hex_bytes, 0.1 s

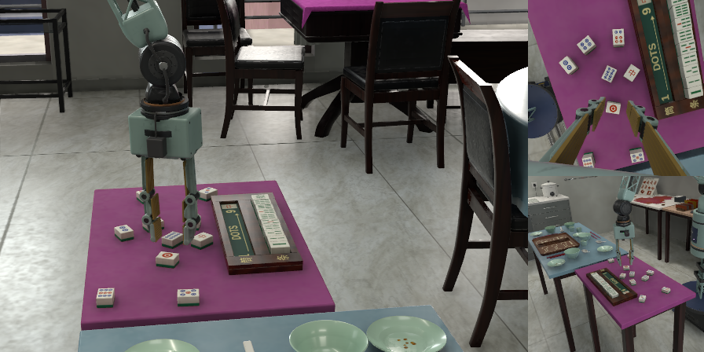R -181 667 1549, 2 100 1, 97 -1 -25, 55. Base. Camera 736, 0 34 94, 100 0 0

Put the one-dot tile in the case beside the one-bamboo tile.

7E67F481C800800800B0A800800800
